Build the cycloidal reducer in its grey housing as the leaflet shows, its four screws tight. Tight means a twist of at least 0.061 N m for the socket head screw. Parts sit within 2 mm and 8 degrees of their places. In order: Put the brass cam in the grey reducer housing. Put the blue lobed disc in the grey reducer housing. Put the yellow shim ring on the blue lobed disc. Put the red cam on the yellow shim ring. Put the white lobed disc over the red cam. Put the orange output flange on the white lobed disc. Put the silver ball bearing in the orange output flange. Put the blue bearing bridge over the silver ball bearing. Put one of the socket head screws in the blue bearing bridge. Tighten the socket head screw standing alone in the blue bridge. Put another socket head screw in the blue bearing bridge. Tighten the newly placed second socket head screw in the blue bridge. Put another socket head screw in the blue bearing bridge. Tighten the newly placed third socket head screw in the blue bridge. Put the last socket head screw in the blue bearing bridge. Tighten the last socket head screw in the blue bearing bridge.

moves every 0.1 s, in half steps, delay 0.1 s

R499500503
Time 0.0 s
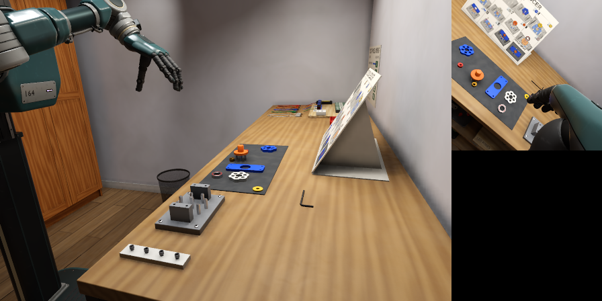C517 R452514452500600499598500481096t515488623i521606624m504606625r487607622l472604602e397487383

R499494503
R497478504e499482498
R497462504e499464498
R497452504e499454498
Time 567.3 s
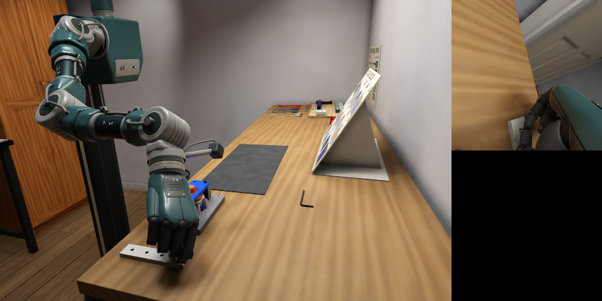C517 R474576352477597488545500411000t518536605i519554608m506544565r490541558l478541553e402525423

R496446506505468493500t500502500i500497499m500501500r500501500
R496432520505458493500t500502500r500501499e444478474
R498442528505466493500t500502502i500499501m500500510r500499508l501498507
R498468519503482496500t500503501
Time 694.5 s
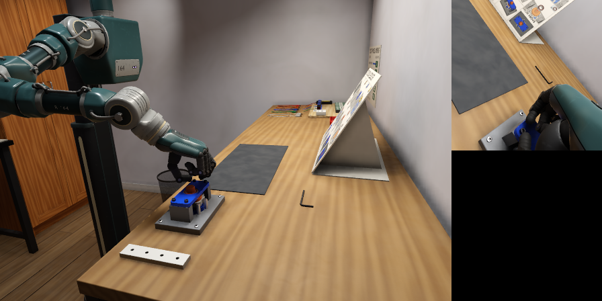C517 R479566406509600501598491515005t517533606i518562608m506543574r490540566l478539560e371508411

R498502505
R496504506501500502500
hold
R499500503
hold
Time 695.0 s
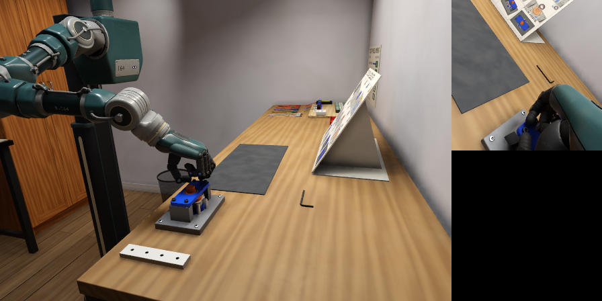C517 R478566406509600502598491515005t517533606i518562608m506544574r490540566l478539560e371508411

hold
Rt500502501i500497500
Rt500504501i501495500
Rt500504500i501494500
Rt500501500i501494500
Rt500497499i500494499
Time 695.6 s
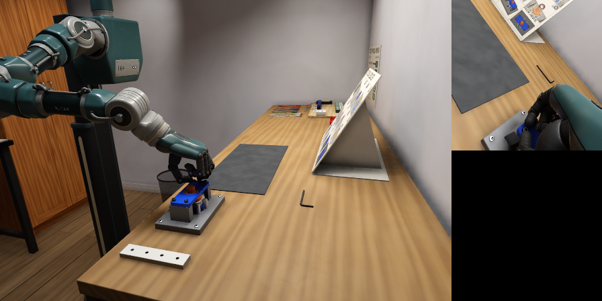C517 R478566406509600502598491515000t517535607i519557608m506544574r490540566l478539560e371508411

Rt501502498i501496498
Rm500500499r500500499l501500498
Rt501504499i501497498m500500498
Rt500504499m500500498r500501498
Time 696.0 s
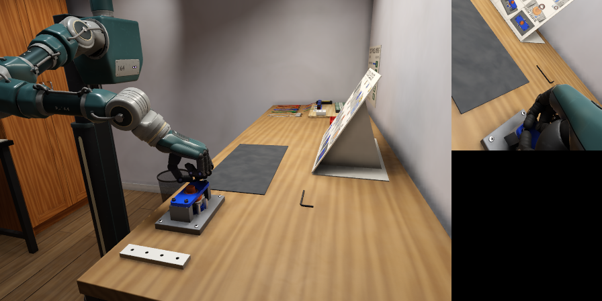C517 R478566406509600502598491515000t518535606i520554608m506544574r490540565l479539559e371508411

Ri500496498m500500498l500500499
hold
hold
R498500501
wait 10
R499500503498502501500
R499500503498508501500
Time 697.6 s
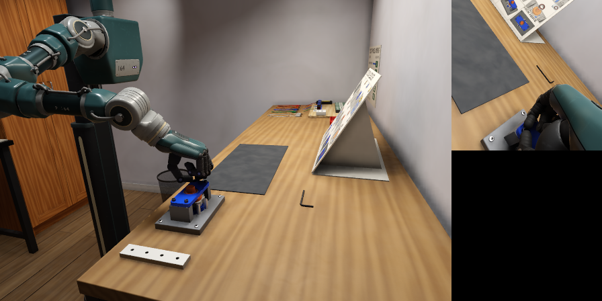C517 R478566406509600502598491515000t517535606i519554608m506544571r490541564l479539558e371508411

R498500501500516500500
R496500502500520500500
R496500502500520500500
R498500501499520498500
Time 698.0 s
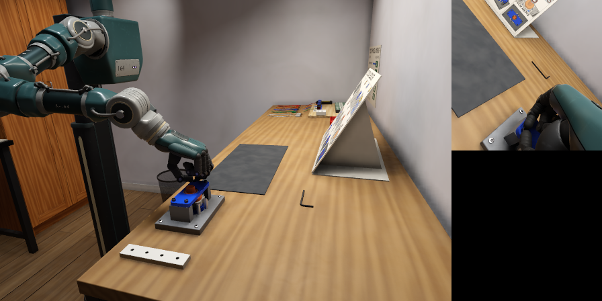C517 R478566406508600501600492505000t517536606i519554608m506544571r490541564l479539558e370507411

R498500501499520498500
R497502504500520500500
R497502504498520501500t501504498i501495498m500500499r500500499l500500499
R497502504498520501500
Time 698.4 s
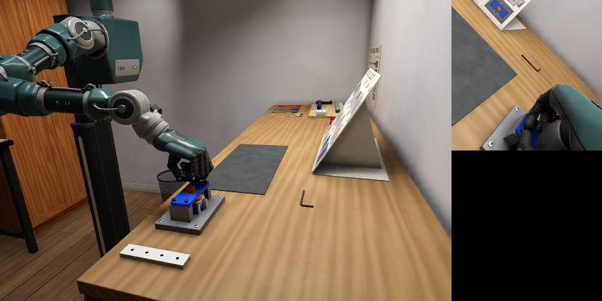C517 R478566405509600499599491490000t517536606i519553608m506544571r490541564l479539558e368507411

R497502504500520500500
R497502504500520500500t501506497i501495497
R497502504500520500500
R497502504500520500500t501507496i501493496m500500499r500500499l500501499
